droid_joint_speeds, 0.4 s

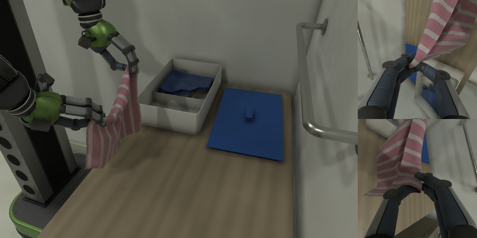R joints 28 -10 104 27 -104 -53, 447 -233 225, 59 63 -51, 64 1 77, 0, tips 0 -1 144, 12 3 146, -12 3 147. L joints -47 -2 110 -4 -101 46, 443 -56 270, 73 -4 -68, -68 -2 -73, 0, tips 0 -3 142, 12 -5 147, -12 2 143. Torso joints 759. Base. Camera 785 -626 574, -28 76 -58, 94 34 -1

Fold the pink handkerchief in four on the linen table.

[0.00, 0.00, 0.01, 0.00, -0.01, 0.00, 1.00, 0.000, 0.000, 0.000, 0.000, 0.000, 0.000, 0.000, 0.000, 0.000, -0.01, 0.00, 0.00, 0.00, -0.01, 0.00, 1.00, 0.000, 0.000, 0.000, 0.000, 0.000, 0.000, 0.000, 0.000, 0.000, -0.087, 0.000, 0.000, 0.000]
